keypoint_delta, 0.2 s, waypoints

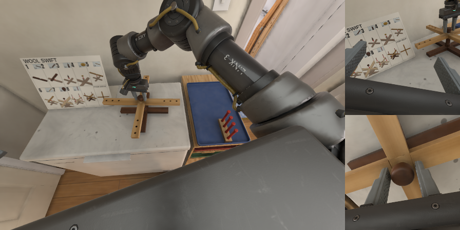R -176 502 439, 0 100 1, -99 0 14, 40. L -570 341 117, 35 8 93, 84 41 -35, 110. Base. Head -19 57. Camera 1485, 0 84 55, 100 0 0

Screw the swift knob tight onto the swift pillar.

R500500500484500479516499520 L500500500 B500500500 E501500
